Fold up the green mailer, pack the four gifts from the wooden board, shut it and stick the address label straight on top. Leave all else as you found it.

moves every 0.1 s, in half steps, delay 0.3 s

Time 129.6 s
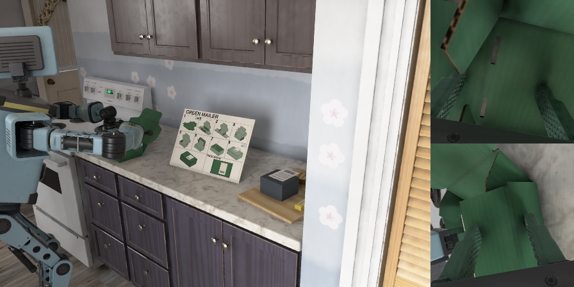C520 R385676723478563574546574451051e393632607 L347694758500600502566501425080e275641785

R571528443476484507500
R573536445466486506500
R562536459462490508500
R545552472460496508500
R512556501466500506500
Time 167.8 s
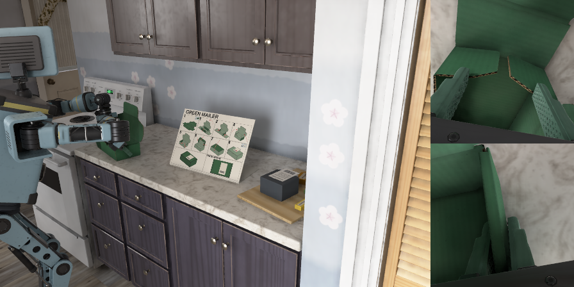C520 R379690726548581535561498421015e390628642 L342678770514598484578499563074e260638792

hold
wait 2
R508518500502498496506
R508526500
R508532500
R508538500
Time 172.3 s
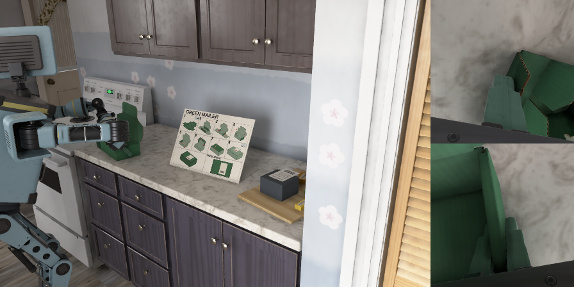C520 R379690726548580535560499420010e390628642 L334687794534584458563446444000e243647794

L517476473497498468527
L526480465501494468500
L532482457505490468512
L534484449507486472500
L534486447509480478500
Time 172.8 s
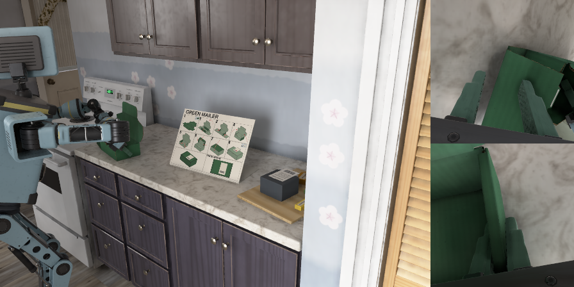C520 R379690726548580536561499421010e390628641 L337683788551574456550433446046e235649794

L535494441511478484497
L535510434512482491491
L531530435516488501500
L526526461522488505500
L511506488516492503500
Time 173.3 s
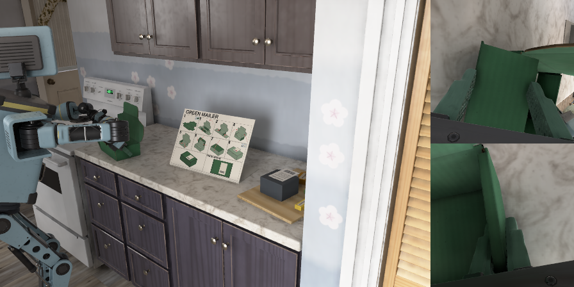C520 R379690726548580535560498420010e390628641 L343675779574563476542428445057e227650793

R510534498
hold
L504504504500500502500
hold
hold
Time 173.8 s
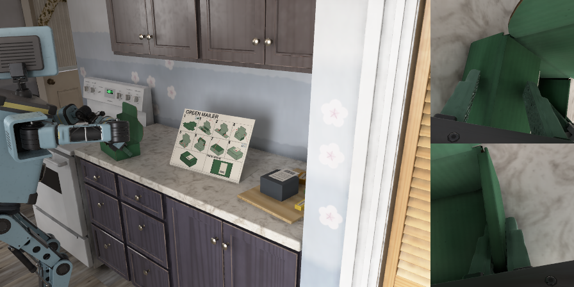C520 R379690726548580536561499421010e390628641 L348678769575565491547437439050e232653792

L504512500514496509496
L504518496527494515493
L504518496533494518500
L502520500533496518494
L502518502533496520500
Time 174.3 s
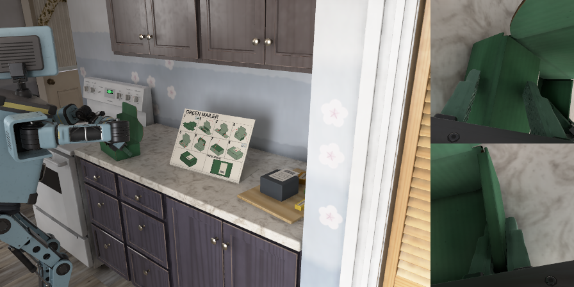C520 R379690726548580536561499421010e390628641 L348679769574567494549440437047e234653792

L500518502533498522494
L500518506531498521495
L498520508531498521490
L495524512529500521492
L495528512525500519500
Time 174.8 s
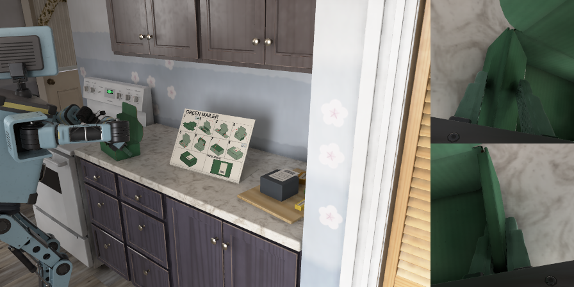C520 R379690726548580536561499421010e390628642 L347682768562576520559472425033e245653791

L495532512513498515500
L498530510
L500522510
L500514508
hold
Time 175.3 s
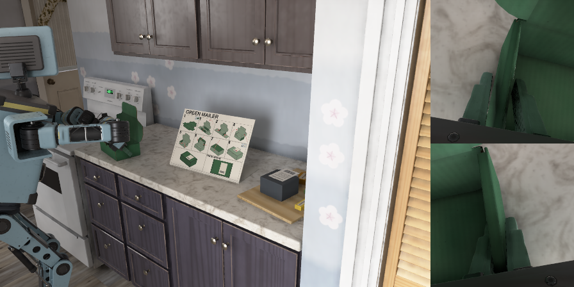C520 R379690726548580536561499421010e390628642 L346687769550578538562499421024e254652790

hold
hold
hold
L502508506502500502474
L502506504
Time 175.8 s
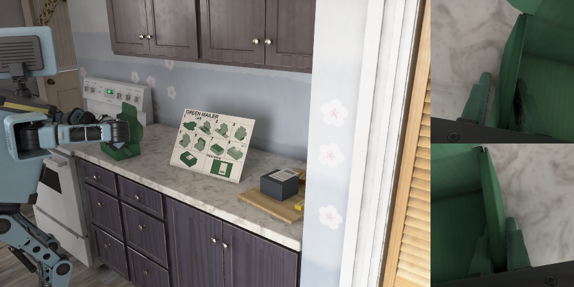C520 R379690726548580536561499421010e390628641 L346688770549578538562499422026e254653789

L502506504500500500500
hold
hold
hold
L504514506500498500497
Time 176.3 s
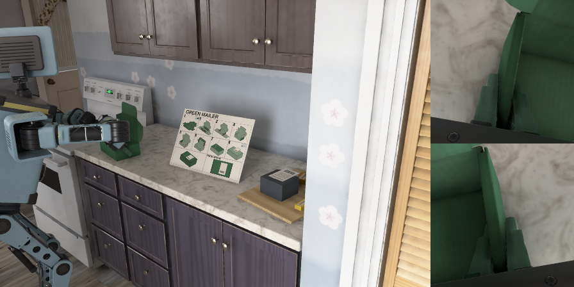C520 R379690726547580536561499421010e390628641 L346689770549579538561500421010e254653789

L504526506
L504536506
L502546506
L502546506
L502544506498500500506
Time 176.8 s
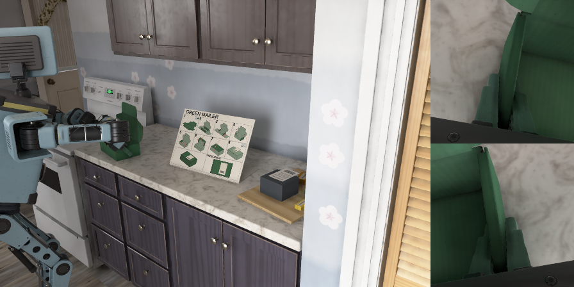C520 R379690726547580536561499421010e390628641 L346689770549578538561500421009e254653789

hold
hold
hold
hold
R510516498502500492510 L506516506502498496510
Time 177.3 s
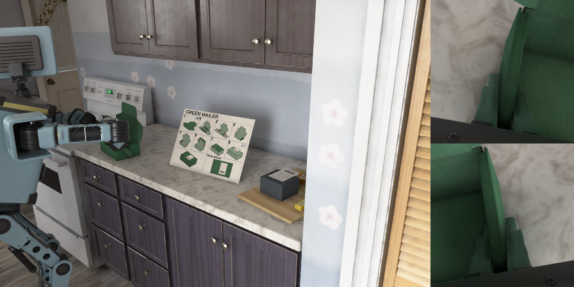C520 R379690726547580536561499421010e390628642 L346690770548579537561500421010e254653789

R510500498502500492505 L506502506502498496505
R510496500 L506496506
R508498502506500494485 L506498506504500494485
hold
R504504498
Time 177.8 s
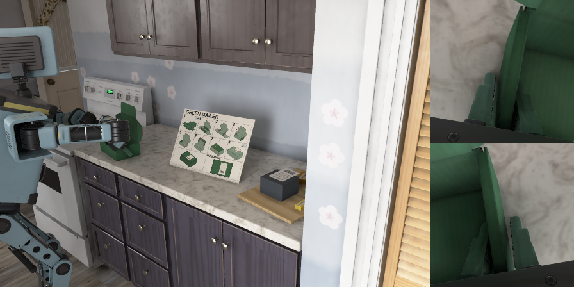C520 R379690725548581535561498421015e390628642 L345690770546580537562500421015e254653789

hold
L500502506
R504496498 L500494506
R502484496 L500484506
R502478496 L498476504
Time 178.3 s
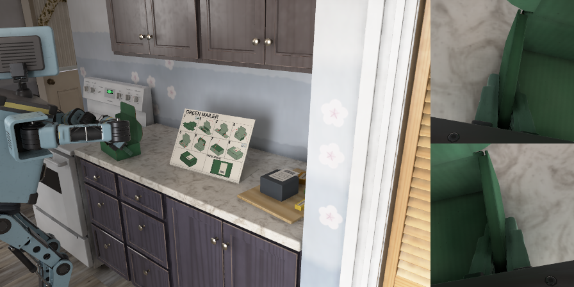C520 R380689726549579537561499421009e390628641 L346689770548579538561501421009e254653789

R502480496 L498478504
R502488496 L498486504
hold
L500500506
hold
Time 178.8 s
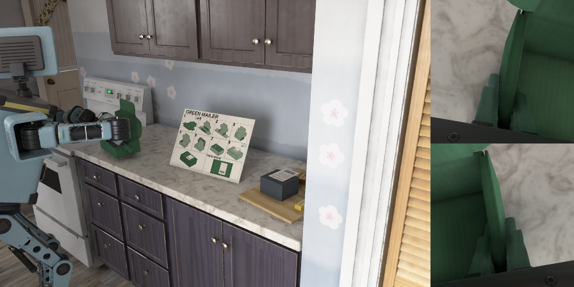C520 R380684726550578537561499421009e391625641 L346685770549578538561500421009e255651790

hold
R502502498 B500499500
B500498500
B500496501
B500494501
B500492502
B500490502
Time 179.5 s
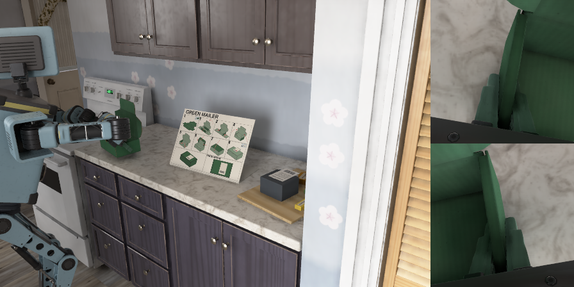C520 R380684726550579537561499421009e391625641 L347684770549578538561500421009e255651790

B500488502
B500487502
B500485503
B500484504
B500482504
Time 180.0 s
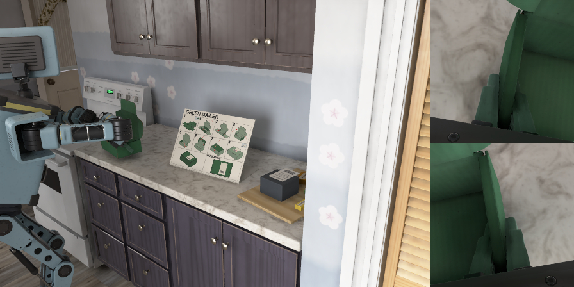C520 R382684723550579537561499421009e394625638 L349685766549578539562500421009e257651786

B500480504
B500479504
B500477504
B500476504
B500475505
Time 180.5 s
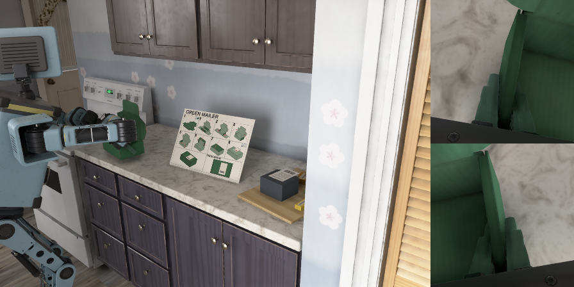C520 R387684717549579538562499422009e400625632 L353685760548578539563500422009e261651779

B500473506
B500471506
B500470506
B500470506
B500469506
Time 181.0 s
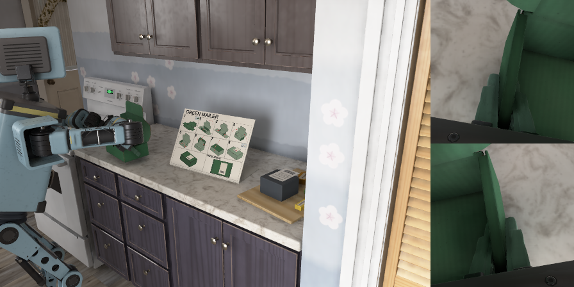C520 R394684709548579539564499423009e409625624 L359685751547578540564500423009e267651768

B500467506
B500466506
B500465507
B501464507
B501463507
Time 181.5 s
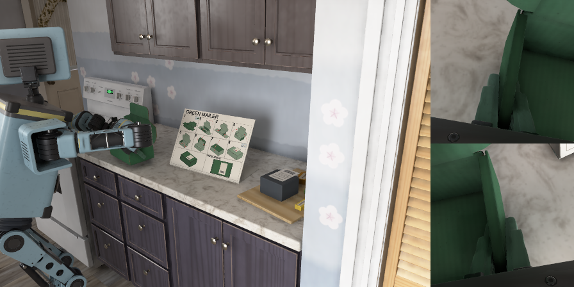C520 R404684699547579540566499424009e420625614 L368685740546578541566500425009e275651755

B500463507
B500462508
B500461508
B500461508
B500461508
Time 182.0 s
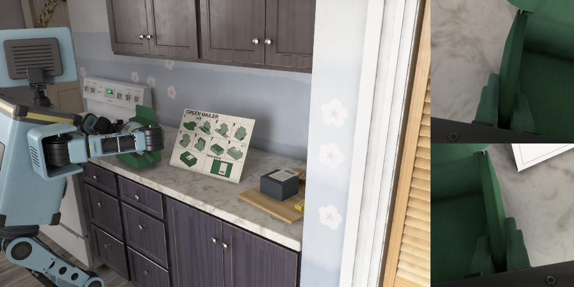C520 R415684687546579541567499426009e434625603 L378685728545578542568500427009e285651740

B500460508
B500459508
B500459508
B500459508
B500460508
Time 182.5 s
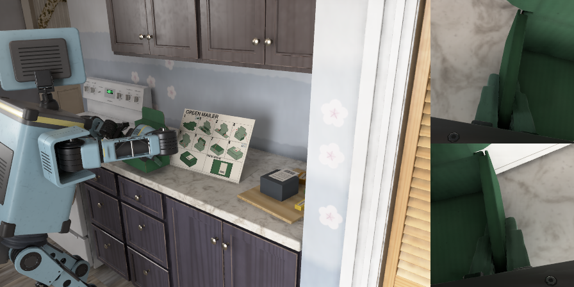C520 R428684675545579542570499428009e449625592 L389685714544578544570500429009e296651723

B501460508
B501460507
B500459507
B500459508
B500460508
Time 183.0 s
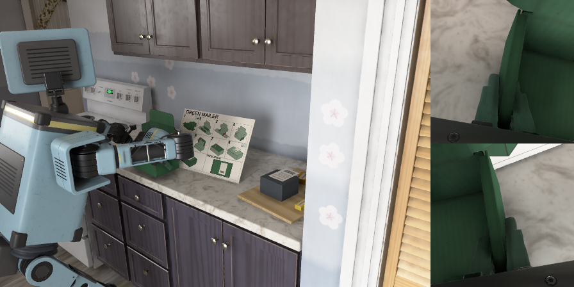C520 R441684662544579544572499431009e465625580 L402685701543578545572500431009e308651707

B500461508
B500461508
B500462508
B500462507
B500463507
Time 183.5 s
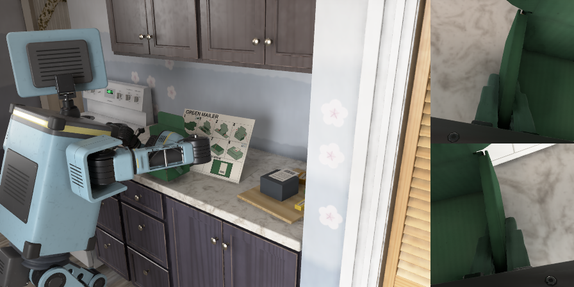C520 R455684650542579545574499433009e481625569 L414685688541578546574501433009e321651691

B500464507
B500465507
B501466507
B501466507
B500467506
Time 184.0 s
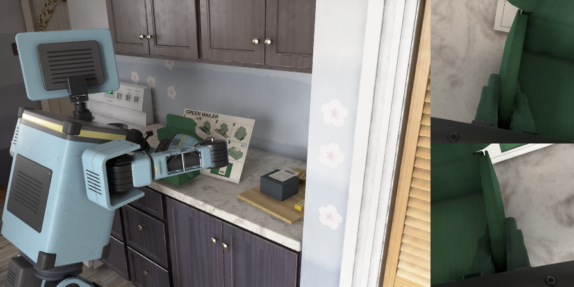C520 R468684640541579546576499435009e496625559 L426685676540578547576501435009e332651677

B500469506
B500470506
L496498506 B500471506
B500473505
R504500498 B500474505
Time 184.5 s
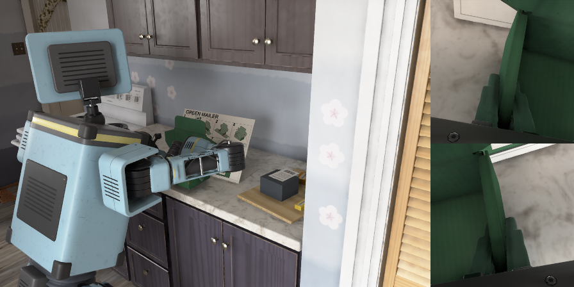C520 R480684631540579547577499437009e510625551 L437685666539578548578501437009e344651665

B500475505
B500476505
B500478504
B500480504
B500482504
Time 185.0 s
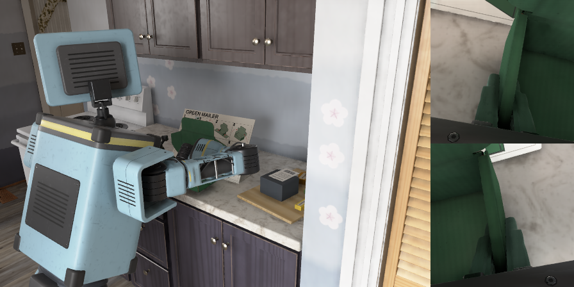C520 R489684624539579548579499438009e521625544 L446685658538578549579500439009e353651655

B500483503
B500484503
B500486503
B500488502
B500490502
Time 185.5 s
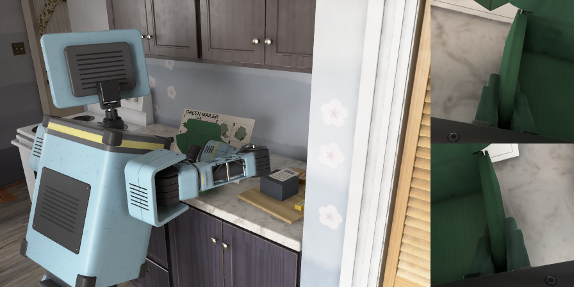C520 R497684619538579549580499440009e530625539 L453685652537578550580500440009e359651647

B500491502
B500493501
B500495501
B500497501
hold
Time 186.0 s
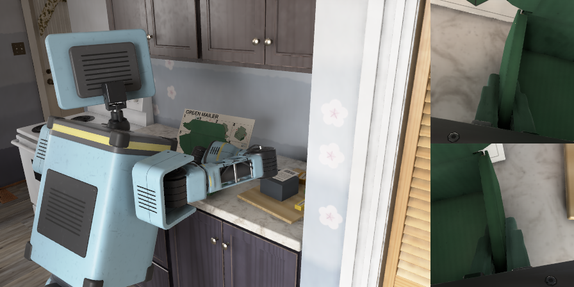C520 R501684616538579549580499440009e535625537 L457685649536578550581500441009e363651643

hold
R505504514500500500500 L505504514500500500500
R513508527 L513508527
R511512523 L511512523
R506516510 L505514512
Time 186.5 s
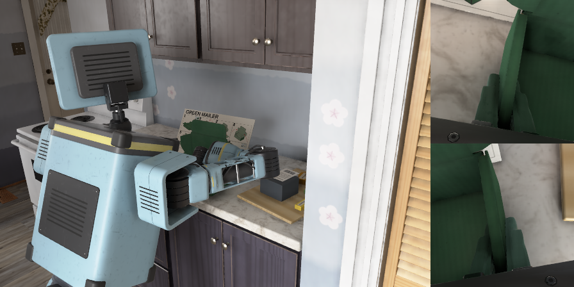C520 R502684615538579549580499440009e536625536 L458685648536578550581500441009e364651642

R502520502 L502518504
R500518500 L500518500
R500512500 L500512500
R500504500500500500517 L500506500500500500517
R500504500
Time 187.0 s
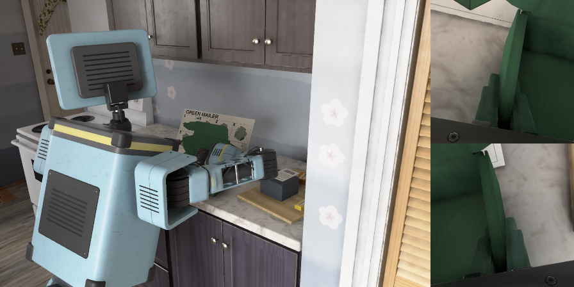C520 R504688619537579549580499440009e535628538 L460689652536579550580501440009e365652642

hold
hold
hold
hold
R498472494494496504500 L492478498494496502500
